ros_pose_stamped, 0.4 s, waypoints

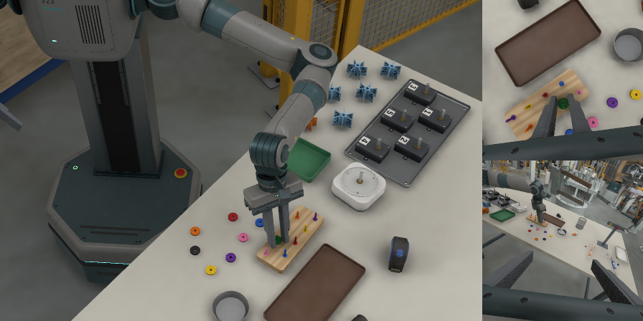R 604 -49 313, 33 80 -50, 94 -29 15, 128. L 620 558 36, 22 13 -97, 50 -87 0, 24. Camera 1522 515 1355, -65 -3 -76, -6 100 1
right_pose: {position: {x: 0.6039, y: -0.0485, z: 0.3125}, orientation: {x: -0.674, y: -0.545, z: -0.437, w: 0.240}}
right_gripper: {position: 0.1280}
left_pose: {position: {x: 0.6205, y: 0.5578, z: 0.0364}, orientation: {x: -0.958, y: -0.255, z: -0.125, w: 0.034}}
left_gripper: {position: 0.0241}

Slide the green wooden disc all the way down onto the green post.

right_pose: {position: {x: 0.6039, y: -0.0487, z: 0.3125}, orientation: {x: -0.674, y: -0.544, z: -0.437, w: 0.240}}
left_pose: {position: {x: 0.6200, y: 0.5575, z: 0.0332}, orientation: {x: -0.958, y: -0.255, z: -0.125, w: 0.034}}
left_gripper: {position: 0.0371}
